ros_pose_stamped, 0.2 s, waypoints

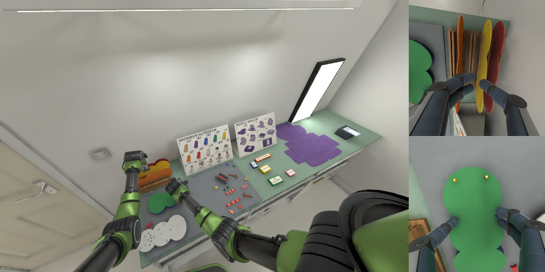R 565 71 908, 0 0 -100, -98 -20 0, 68, tips 0 -42 145, 12 42 147, -12 44 147. L 738 242 1025, 12 -6 -99, 97 23 10, 8, tips 0 13 146, 12 -12 147, -12 -12 146. Base. Camera 117 -16 1819, 72 -16 -68, -21 -98 0
right_pose: {position: {x: 0.5652, y: 0.0705, z: 0.9077}, orientation: {x: -0.773, y: 0.634, z: -0.001, w: 0.001}}
right_gripper: {position: 0.0676}
right_thumb: {thumb_x: 0.0000, thumb_y: -0.0416, thumb_z: 0.1453}
right_index: {index_x: 0.0115, index_y: 0.0424, index_z: 0.1466}
right_middle: {middle_x: -0.0115, middle_y: 0.0439, middle_z: 0.1467}
left_pose: {position: {x: 0.7384, y: 0.2416, z: 1.0253}, orientation: {x: 0.622, y: 0.780, z: 0.013, w: 0.068}}
left_gripper: {position: 0.0075}
left_thumb: {thumb_x: 0.0000, thumb_y: 0.0128, thumb_z: 0.1456}
left_index: {index_x: 0.0115, index_y: -0.0119, index_z: 0.1468}
left_middle: {middle_x: -0.0115, middle_y: -0.0117, middle_z: 0.1464}
base: {forward: 0.0000, left: 0.0000, turn_left: 0.000}

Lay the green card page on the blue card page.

right_pose: {position: {x: 0.5649, y: 0.0705, z: 0.9049}, orientation: {x: -0.773, y: 0.634, z: 0.000, w: 0.001}}
right_gripper: {position: 0.0529}
right_thumb: {thumb_x: 0.0000, thumb_y: -0.0257, thumb_z: 0.1432}
right_index: {index_x: 0.0115, index_y: 0.0285, index_z: 0.1455}
right_middle: {middle_x: -0.0115, middle_y: 0.0295, middle_z: 0.1455}
left_pose: {position: {x: 0.7382, y: 0.2416, z: 1.0255}, orientation: {x: 0.622, y: 0.780, z: 0.013, w: 0.068}}
left_gripper: {position: 0.0077}
left_thumb: {thumb_x: 0.0000, thumb_y: 0.0131, thumb_z: 0.1454}
left_index: {index_x: 0.0115, index_y: -0.0120, index_z: 0.1468}
left_middle: {middle_x: -0.0115, middle_y: -0.0115, middle_z: 0.1471}
base: {forward: 0.0001, left: 0.0001, turn_left: 0.000}
